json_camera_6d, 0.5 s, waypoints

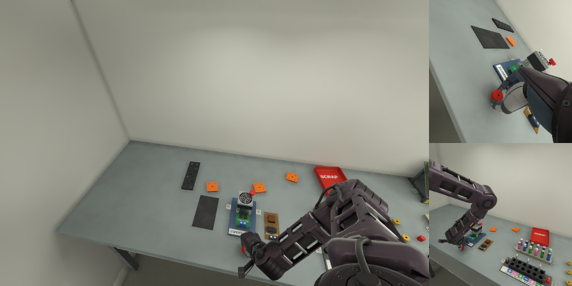R 114 396 676, 0 75 66, -26 -64 73, 10, tips 13 24 104, 13 55 105, 5 36 60, -8 34 53, -18 32 48. Base. Camera 758, 0 -75 -66
{"arm": {"position": [0.114, 0.396, 0.676], "rotation": [-0.965, 0.174, -0.195, -0.262, -0.636, 0.726], "gripper": 0.010, "thumb": [0.013, 0.024, 0.104], "index": [0.013, 0.055, 0.105], "middle": [0.005, 0.036, 0.060], "ring": [-0.008, 0.034, 0.053], "little": [-0.018, 0.032, 0.048]}, "base": [0.000, 0.000, 0.000]}

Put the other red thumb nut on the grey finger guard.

{"arm": {"position": [0.114, 0.388, 0.670], "rotation": [-0.965, 0.174, -0.195, -0.262, -0.636, 0.726], "gripper": 0.000, "thumb": [0.014, 0.031, 0.102], "index": [0.014, 0.049, 0.104], "middle": [0.006, 0.036, 0.055], "ring": [-0.008, 0.034, 0.051], "little": [-0.017, 0.033, 0.045]}, "base": [0.000, 0.000, 0.000]}
